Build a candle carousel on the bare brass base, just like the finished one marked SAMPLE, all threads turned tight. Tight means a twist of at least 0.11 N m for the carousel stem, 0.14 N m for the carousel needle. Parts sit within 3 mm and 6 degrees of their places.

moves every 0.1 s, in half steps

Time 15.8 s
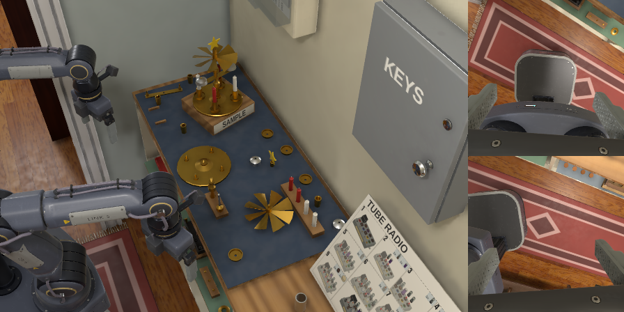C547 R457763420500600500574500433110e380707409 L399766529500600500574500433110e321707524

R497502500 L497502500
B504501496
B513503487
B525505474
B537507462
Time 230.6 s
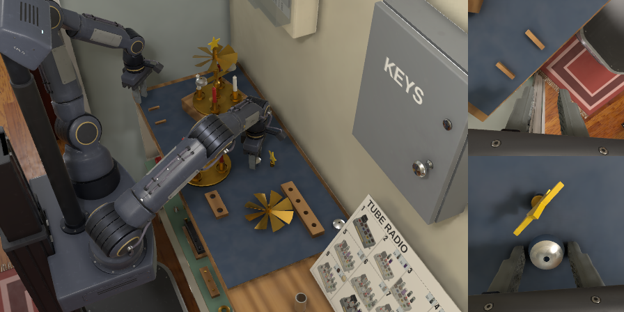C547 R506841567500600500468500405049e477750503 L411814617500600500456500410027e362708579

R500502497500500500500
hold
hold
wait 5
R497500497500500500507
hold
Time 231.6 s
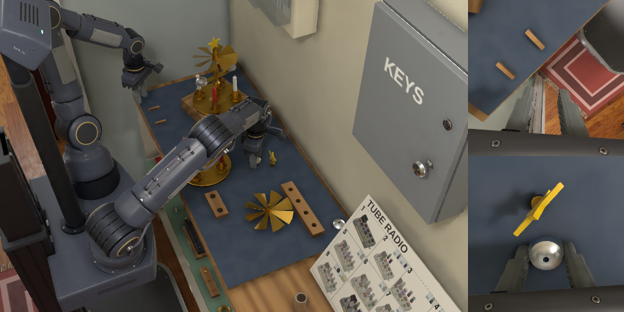C547 R506841567500600500468500405038e477750503 L411814617500600500456500410027e363708579

R499496499
R500490497
R500476497
R499462499500502500500
R497444500500506500500
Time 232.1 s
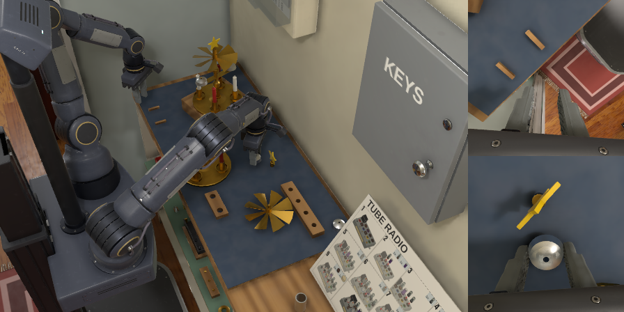C547 R506836567500600500468500405039e476747502 L411814617500600500456500410027e362708579

R490434499500508500500
R469430503500510500500
R445432508500510500500
R425438514500512500500
R413442516500512500500
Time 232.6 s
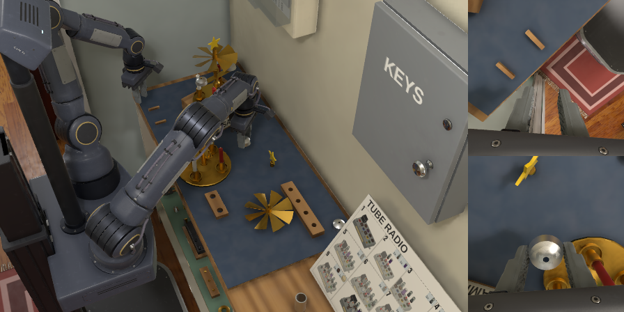C547 R495818569500600500459500409039e468736500 L411814617500600500456500410027e362708579

R407448516500512500500
R403452517500514500500e458464498
R406458517500512500500
R413462516501510501500
R420468514500510503500
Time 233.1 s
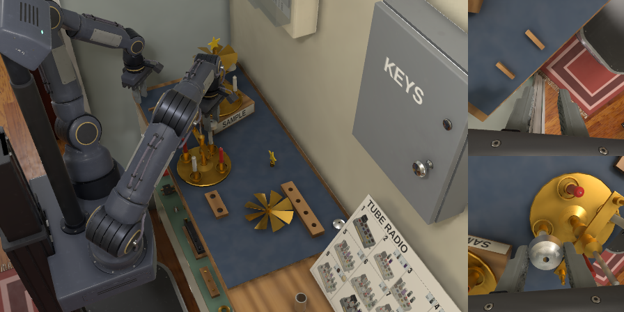C547 R470805575500600500448501414039e456726500 L411814617500600500456500410027e362708579

R435478510499508501500
R451492508500504500500
R466502503
R483504500
hold
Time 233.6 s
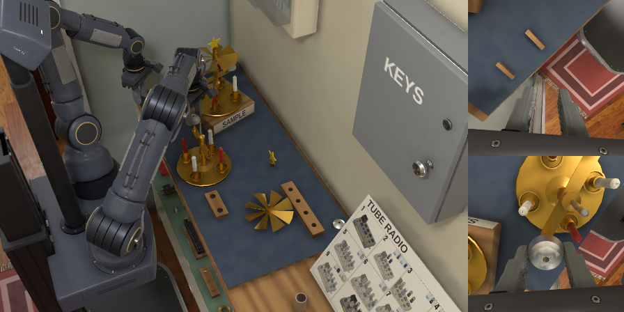C547 R458802577500600500445500416039e450724502 L411814617500600500456500410027e362708579

hold
R499510499
R499520499
R500524497
R500524497
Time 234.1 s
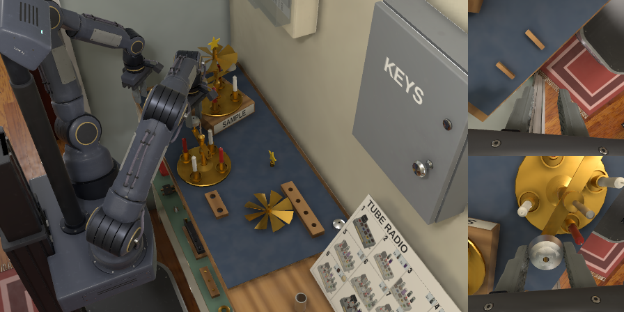C547 R458806577500600500445500416039e451725503 L411814617500600500456500410027e362708579

R500524497
R500524497
R499520499
R499516499
R499514499
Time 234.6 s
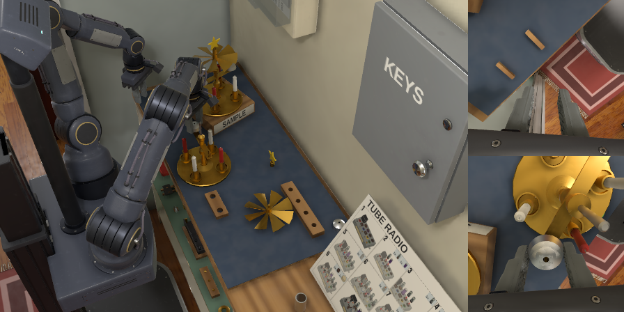C547 R458811577500600500445500416039e451726504 L411814617500600500456500410027e362708579

R500514497
R500510497
hold
hold
R499502499500502500516
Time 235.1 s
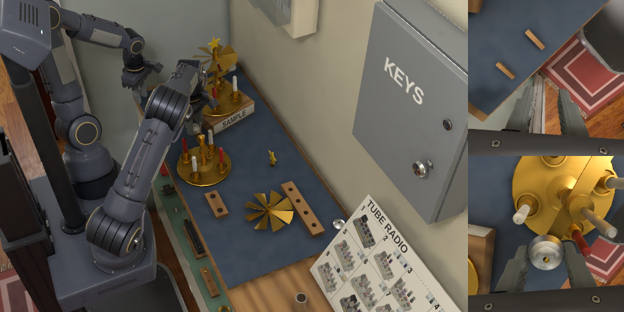C547 R458813577500600500445500416039e452727505 L411814617500600500456500410027e362708579

hold
hold
hold
hold
hold
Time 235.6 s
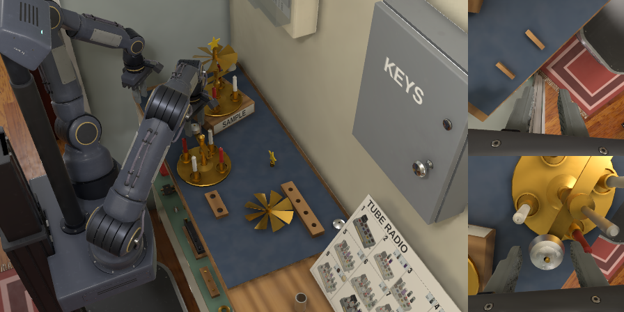C547 R458813578500600500445500417055e451727505 L411814617500600500456500410027e363708579

R499490496
R499474496
R500468497501498501500
R506474497500496500500
R520486497500494500500
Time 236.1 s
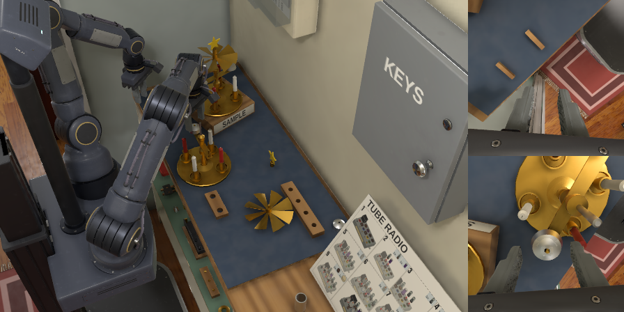C547 R459807577500600500446500416055e451725503 L411814617500600500456500410027e362708579

R537500497501492499500
R559512496500488500500
R579518496500482500500e542528499
R590524493500480500500
R599526493500478500500
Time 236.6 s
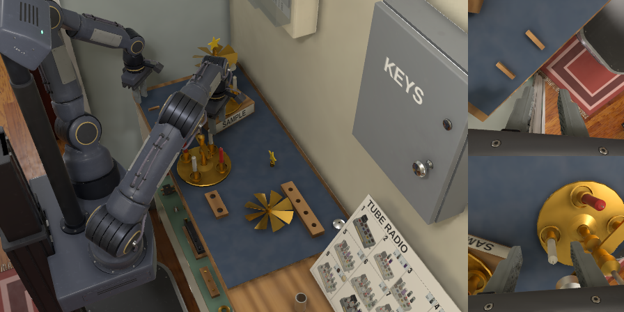C547 R477810577499600500457500410055e460731503 L411814617500600500456500410027e363708579

R602528490501478499500
R600526485501478499500
R600526477500478500500
R597526469500478500500
R593524456501478499500
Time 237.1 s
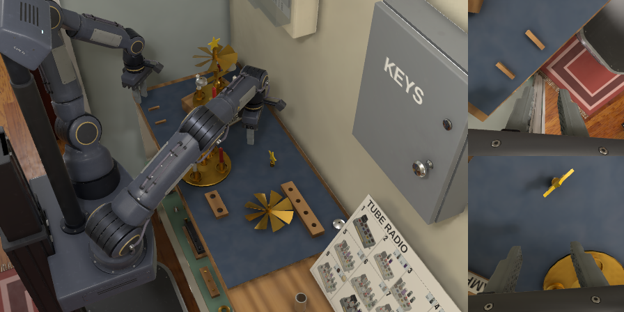C547 R507818571499600500480500402055e471743503 L411814617500600500456500410027e362708578

R590522445501478499500
R585522438501478499500
R579522432501478499500
R572518425500478500500
R568516418500478500500e533514451
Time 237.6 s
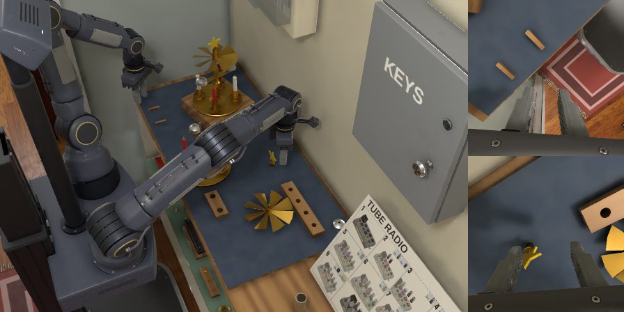C547 R529823553499600500501500400055e481748494 L411814617500600500456500410027e362708578

R565516415500478500500
R562516415501478499500
R562516413500478497500
R559514413499478499500
R561516411500478500500
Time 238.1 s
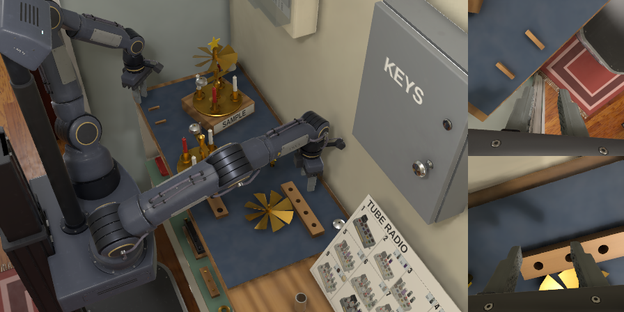C547 R547827529500600500522500403055e488752480 L411814617500600500456500410027e362708578

R558518414500480500500
R558518417500480500500
R558518417500478500500
R551518427500480500500
R543518438499484499500
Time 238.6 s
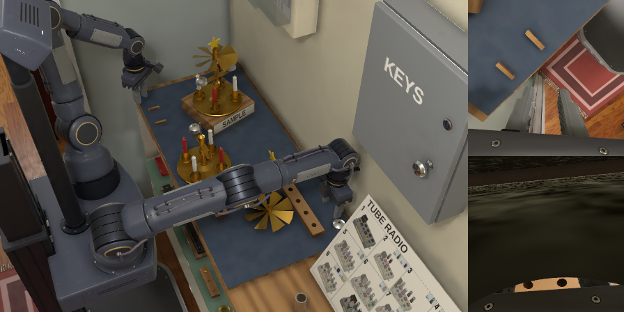C547 R562832508499600500541501409055e494761472 L411814617500600500456500410027e362708578

R530520451499488499500
R523522461
R514518477
hold
hold
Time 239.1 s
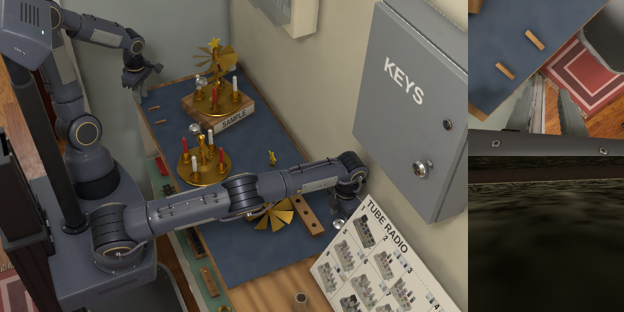C547 R567835501499600500544500410055e496768471 L411814617500600500456500410027e362708578

hold
hold
hold
R497500500
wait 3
R496518499501498499500
R496534499
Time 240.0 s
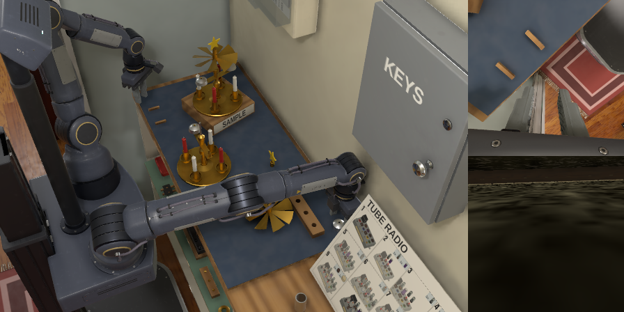C547 R567838501500600500545500411055e496767470 L411814617500600500456500410027e362708578

R497536497
R497528500
R497514500
R497508500
hold
hold
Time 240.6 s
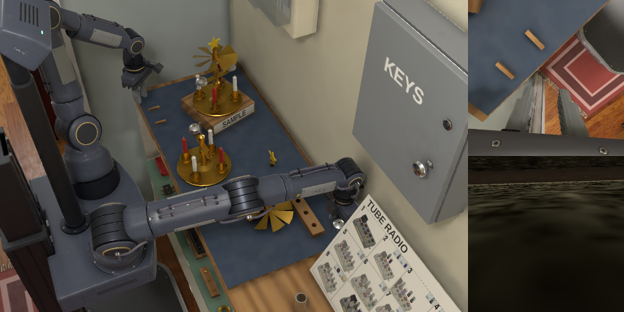C547 R567842501500600500545500411055e496769470 L411814617500600500456500410027e362708579

R497504500501498501473
R497500500
hold
hold
hold
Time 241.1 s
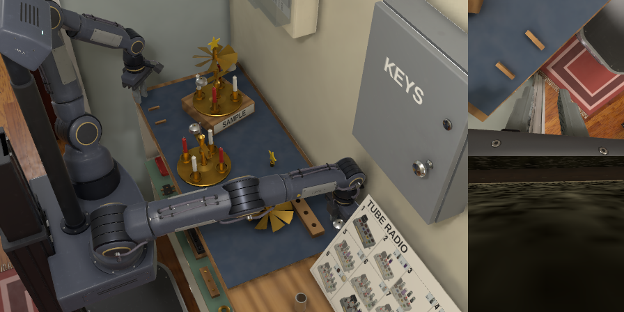C547 R567841501500600500546501411040e496769470 L411814617500600500456500410027e362708578

hold
hold
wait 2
R499502499500500500507
hold
R499498499
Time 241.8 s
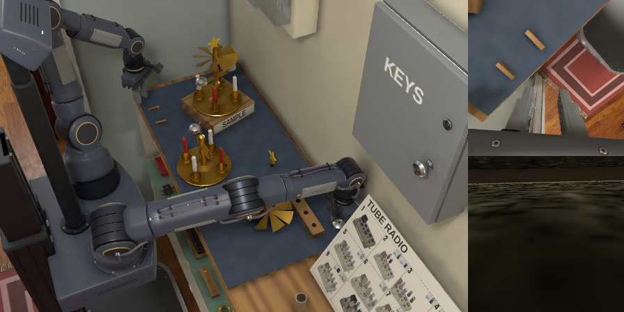C547 R567841501500600501546501411038e496769470 L411814617500600500456500410027e362708578

R499494499
R497480500500498500500
R494470500500496500500
R490470502500494500500
R482476507500492500500
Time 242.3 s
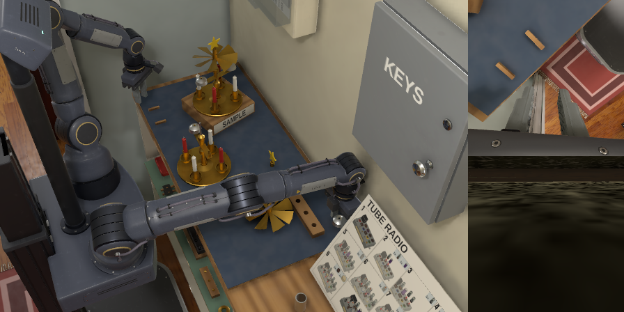C547 R566836501500600500548500412038e495766470 L411814617500600500456500410027e362708578

R464476518500488500500e487456476
R447474524500484500500e481442471
R428470531500478500500
R416468538500474500500
R407466544500472500500
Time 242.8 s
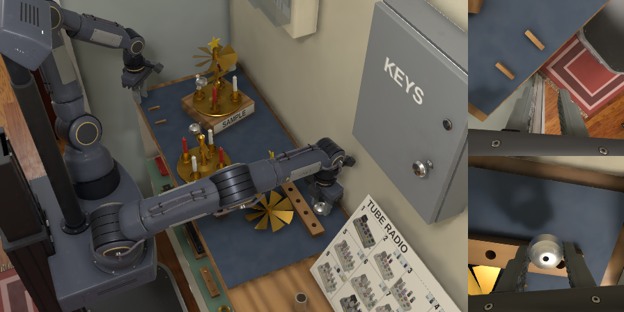C547 R551828509500600500563500422038e490750463 L411814617499600500456500410027e362708578

R407466544501472501500
R407468544501472501500
R407470544501472501500
R409470543500472500500
R407468544500470500500
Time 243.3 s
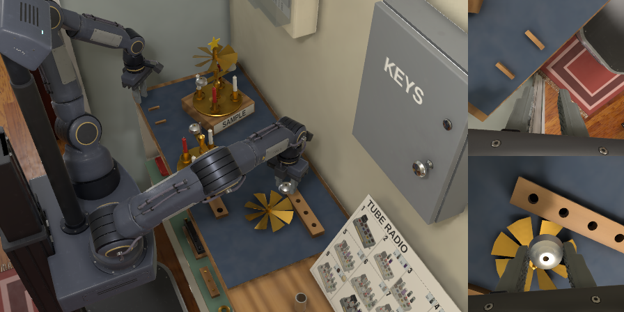C547 R525819522500600501581500442038e481735462 L411814617499600500456500410027e362708579

R407468544499470501500
R406470546500472503500
R407470544501472501500
R406470543500472500500e478478509
R407470541500472500500
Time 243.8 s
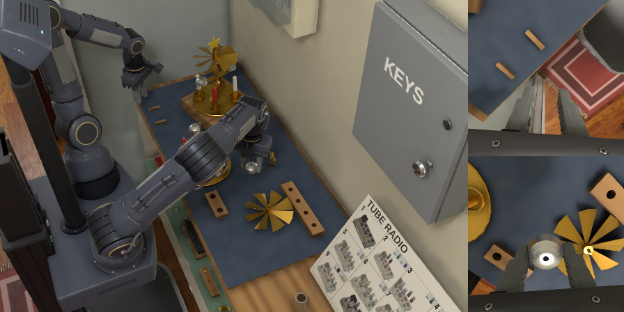C547 R503811533500600501593500464038e473727465 L411814617500600500456500410027e363708579

R409472543501472501500
R412472543501474501500
R414474540500474500500
R427480532499478501500
R441486527499484501500
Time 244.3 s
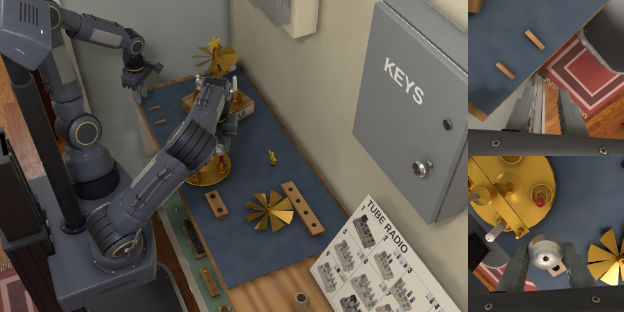C547 R477803546500600500600500490038e468723471 L411814617500600500456500410027e363708579

R456494519501490501500
R468498513
R483500506
R494500500500500500500
hold
R500502497
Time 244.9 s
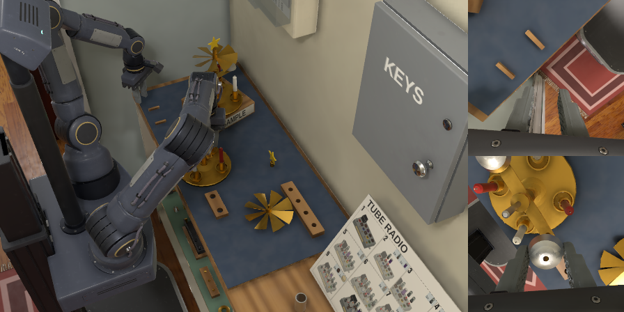C547 R470802549499600500600501495038e467723474 L411814617500600500456500410027e363708579

hold
hold
hold
R501502496
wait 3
R497510497
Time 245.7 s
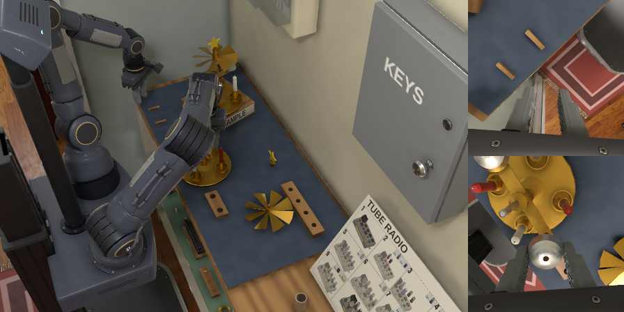C547 R470802549499600500600501495038e467723473 L411814617500600500456500410027e363708579

R499520496
R500524497499500499500
R500524497
R499524499
R499524499
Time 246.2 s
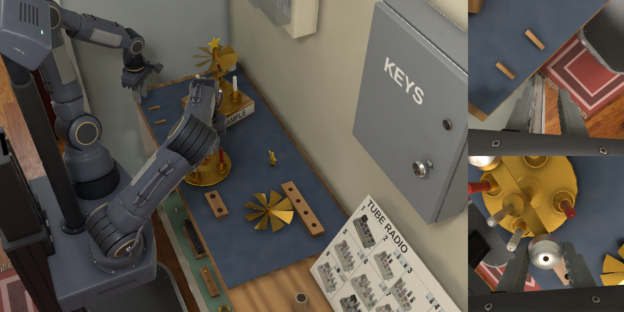C547 R470809549499600500600501495038e468724475 L411814617500600500456500410027e363708579

R500520497
R499516496
R497514497
R497514497
hold
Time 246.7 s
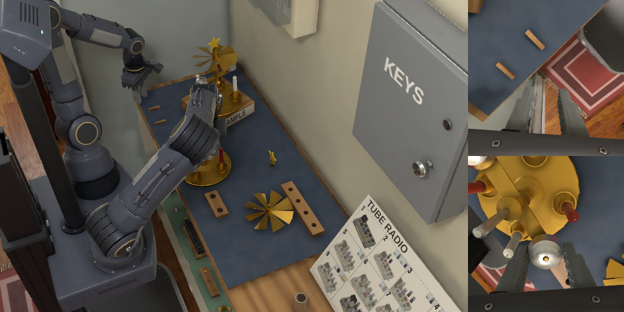C547 R470813549500600500600500495038e469725476 L411814617500600500456500410027e363708579

R500504497
hold
hold
R497502497500500500513
hold
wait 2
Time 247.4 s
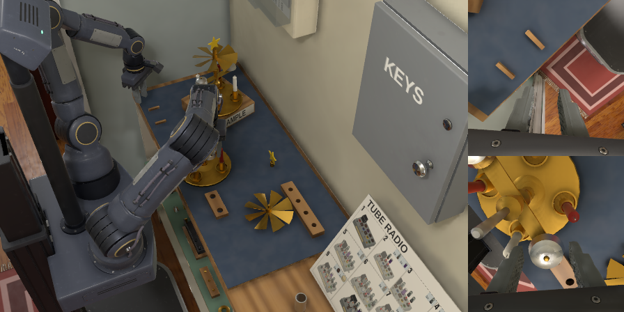C547 R470813549499600500600500495051e469725476 L411814617500600500456500410027e363708579

R500498497
R500482497
R500466497
R500464497
R504472496e498496487
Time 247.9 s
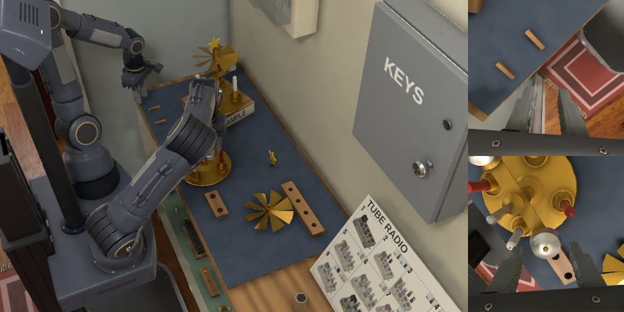C547 R470807548500600500600500495051e467723475 L411814617500600500456500410027e363708579

R517490486
R532506473
R547518460
R561528448
R571536441
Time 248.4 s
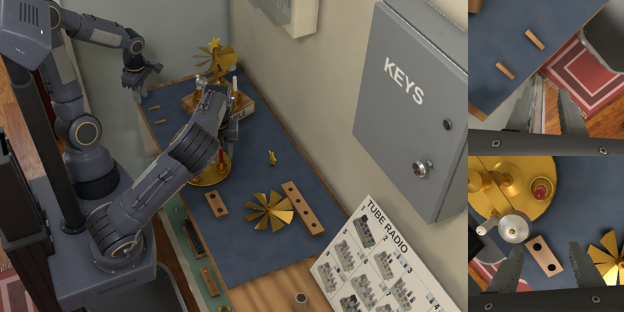C547 R481808540499600500600501495051e470724467 L411814617500600500456500410027e363708579

R574538438
R578540436
R578542436
R574542441
R571542441500500497500
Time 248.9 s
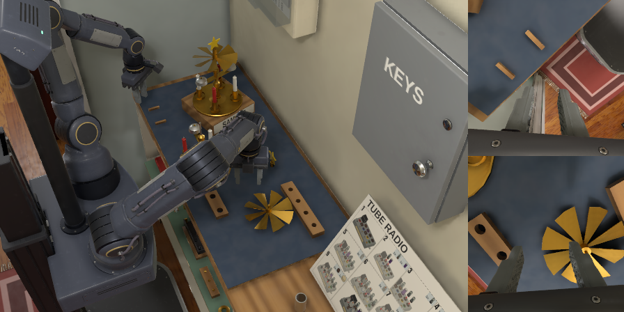C547 R502819524499600500600501495051e475729458 L411814617500600500456500410027e363708579

R560540449e519522471
R547536460
R535532470
R524526481
R510516490
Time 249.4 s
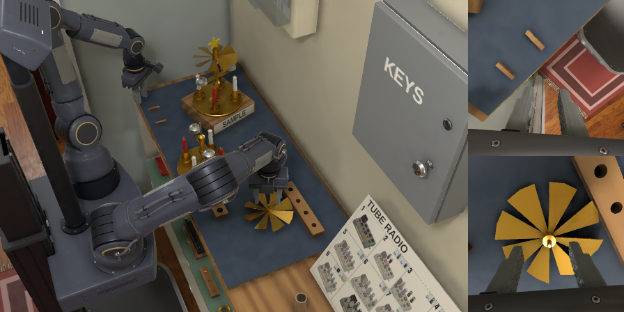C547 R515828514500600500600500495051e480735453 L411814617500600500456500410027e363708579

hold
R499502499
hold
hold
hold
R497500500
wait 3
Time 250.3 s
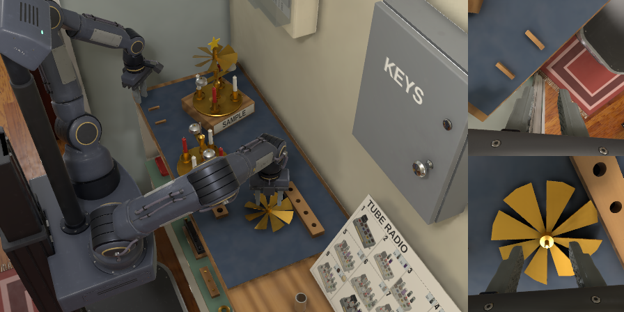C547 R515829513500600500600500495051e480735453 L411814617500600500456500410027e363708579

R500520500501500501477
R501538501
R500540500
R497530500
R497516500
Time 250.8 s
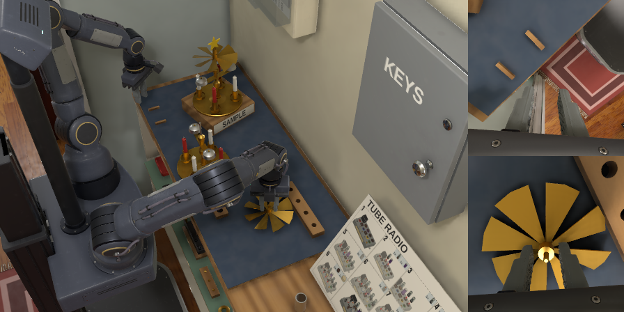C547 R515837514500600500600500495028e483738455 L411814617500600500456500410027e363708579

hold
R499502499
hold
hold
hold
R499500499500500500481
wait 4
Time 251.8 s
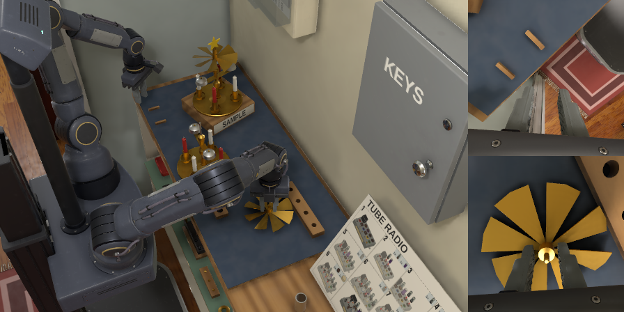C547 R515837514500600500600500495019e483739455 L411814617500600500456500410027e363708579

hold
R499502499
hold
R499498499
R499490499
R500482500
R499478499
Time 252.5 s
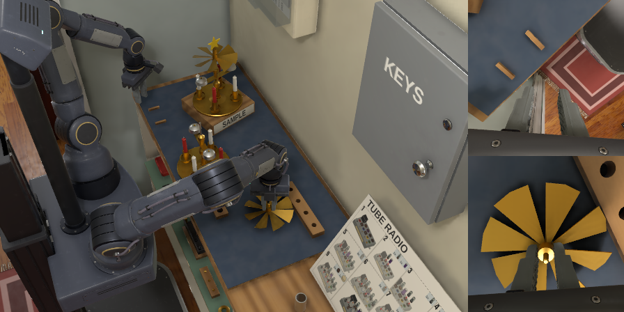C547 R515835514500600500600500495017e482738454 L411814617500600500456500410027e363708579

R499478499
R497478500
R499478501
R496474501
R489468509
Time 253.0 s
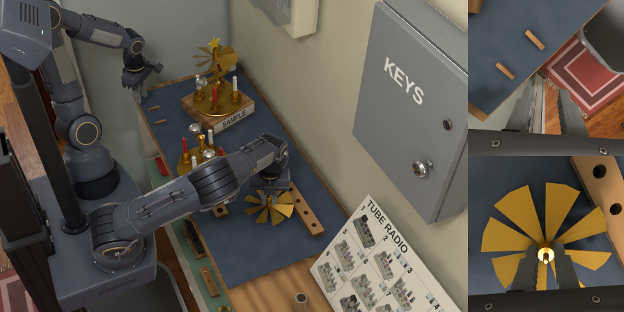C547 R515828514500600500600500495017e480735454 L411814617500600500456500410027e363708579

R478462520
R464454532
R453444543
R442438555500498500500
R437436556
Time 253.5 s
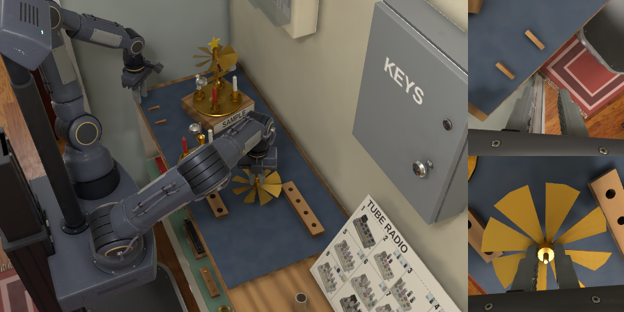C547 R505814524500600500600500495017e475728458 L411814617500600500456500410027e363708579

R435432559e478478523
R435432559
R436436558501498501500
R435434559
R436436561500498500500
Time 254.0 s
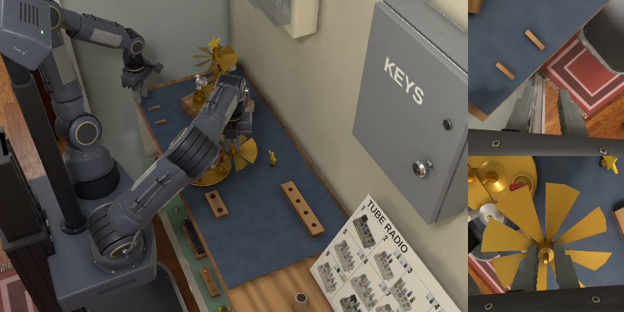C547 R487796541499600501600501496017e469723466 L411814617500600500456500410027e363708579

R435436562
R433442561
R435450559
R439466555
R448486545501498501500
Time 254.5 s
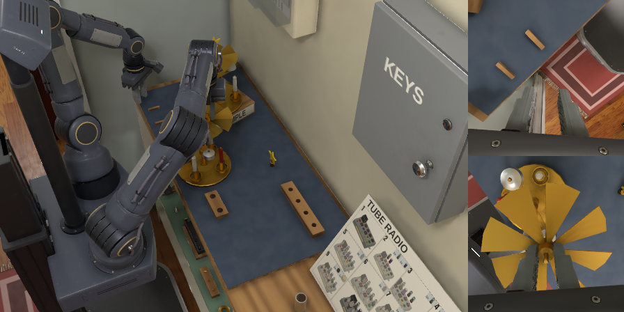C547 R469781558500600500600500497017e463721480 L411814617500600500456500410027e363708579

R464506532
R479524516
R490524504
R499512499
R500502497
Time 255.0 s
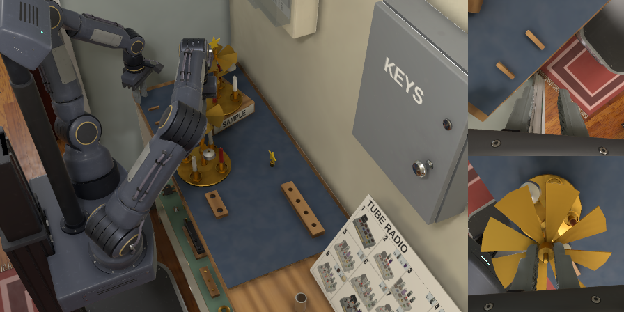C547 R464784563499600500600501498017e462722484 L411814617500600500456500410027e363708579

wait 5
R499502496
hold
hold
hold
R500510497e506506500
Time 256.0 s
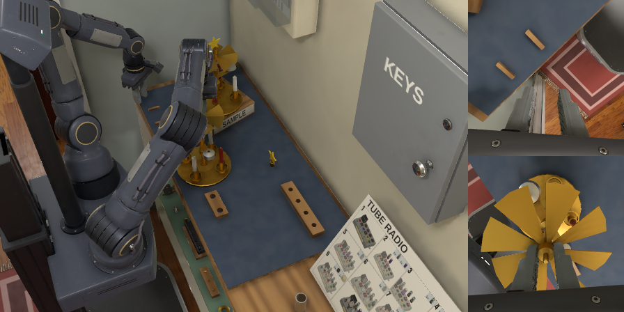C547 R464785563499600501600501498017e462722484 L411814617500600500456500410027e363708579

R500520497
R500526497
R499526496501502499500
R500522497
R500518497
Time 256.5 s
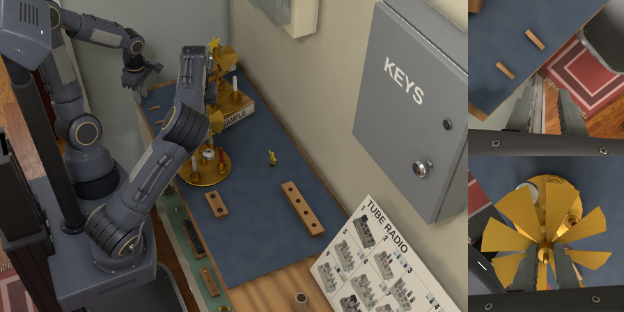C547 R464790563500600501600501497017e464724484 L411814617500600500456500410027e362708579

R500516497
R500514497
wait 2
R500502497
hold
R500502497499500499511
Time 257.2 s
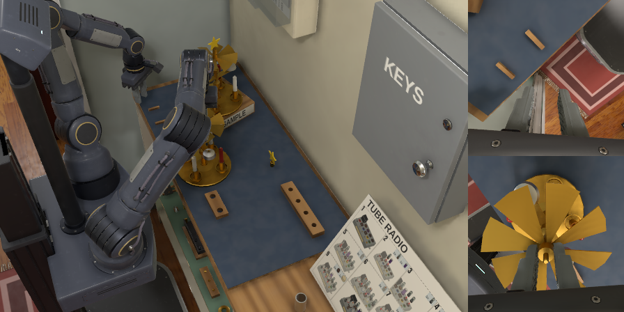C547 R464793563499600501600501497017e464724485 L411814617500600500456500410027e362708579

hold
R500502497500500500500
hold
hold
hold
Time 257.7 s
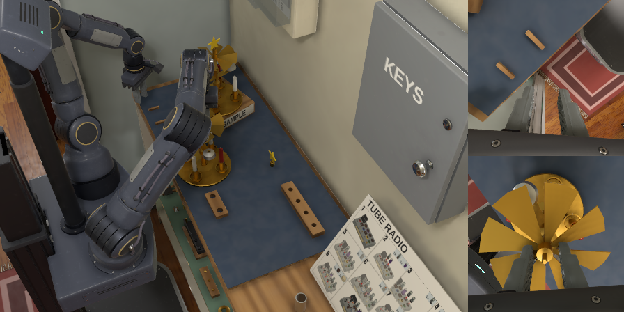C547 R465793563499600500600501497028e465725485 L411814617500600500456500410027e363708579

R497498497
R499482496
R499460496
R499438499500496500500
R499424499500490500500
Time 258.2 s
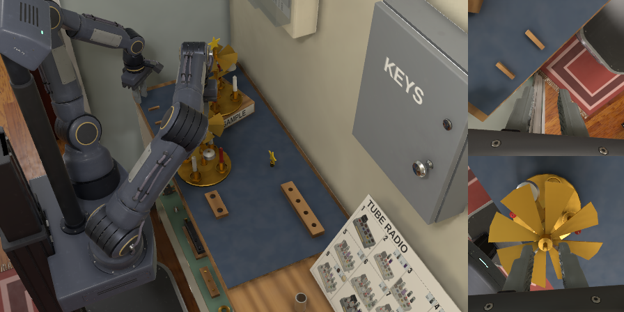C547 R465785563499600500600501498028e463723484 L411814617500600500456500410027e362708579

R503428497500490500500
R508444497500492500500
R523474497500492500500
R540502496500492500500
R559530496500490500500
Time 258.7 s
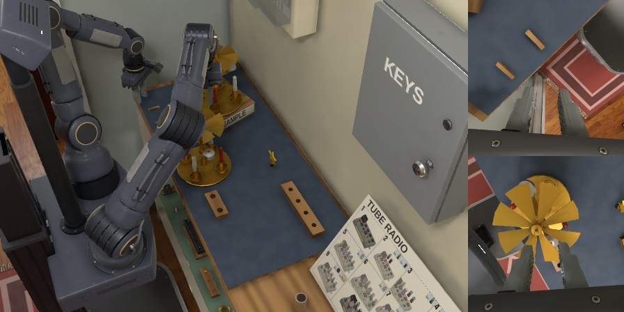C547 R470773563499600500600501507028e462723485 L411814617500600500456500410027e362708579

R571550496501488499500e535528504
R578566497501486499500
R579572496499486499500
R578576497499484499500
R575578497501484499500
